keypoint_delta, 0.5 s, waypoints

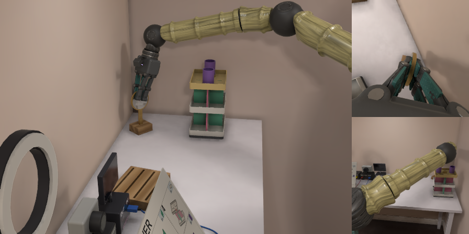R -139 619 1637, -26 94 -22, -65 0 76, 7. Base. Camera 765, 0 40 92, 100 0 0

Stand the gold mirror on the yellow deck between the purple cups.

R566387481469500540497500539 B500500500
